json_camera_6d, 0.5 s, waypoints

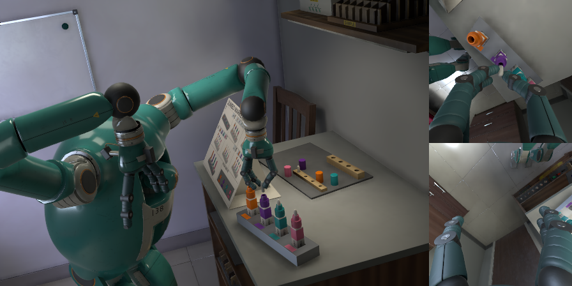R -151 130 1045, 15 92 37, 37 -40 84, 126, tips 0 -75 146, 12 74 147, -12 74 147. L 139 119 1420, 14 91 38, 93 2 -38, 9, tips 0 11 146, 12 -10 147, -12 -21 147. Base. Camera 832, -14 -92 -37
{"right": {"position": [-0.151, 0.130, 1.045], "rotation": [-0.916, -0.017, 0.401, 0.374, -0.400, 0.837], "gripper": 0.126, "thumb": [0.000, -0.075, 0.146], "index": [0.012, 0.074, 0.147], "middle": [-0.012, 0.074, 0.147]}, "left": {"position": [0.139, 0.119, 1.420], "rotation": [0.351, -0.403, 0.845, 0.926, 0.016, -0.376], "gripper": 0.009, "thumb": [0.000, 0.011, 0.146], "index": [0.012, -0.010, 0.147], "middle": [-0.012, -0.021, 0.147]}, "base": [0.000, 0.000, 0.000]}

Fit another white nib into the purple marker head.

{"right": {"position": [-0.151, 0.130, 1.046], "rotation": [-0.916, -0.019, 0.401, 0.375, -0.398, 0.837], "gripper": 0.126, "thumb": [0.000, -0.075, 0.146], "index": [0.012, 0.074, 0.147], "middle": [-0.012, 0.074, 0.147]}, "left": {"position": [0.141, 0.132, 1.425], "rotation": [0.346, -0.430, 0.834, 0.928, 0.028, -0.371], "gripper": 0.000, "thumb": [0.000, 0.009, 0.145], "index": [0.012, -0.004, 0.145], "middle": [-0.012, -0.021, 0.146]}, "base": [0.000, 0.000, 0.000]}
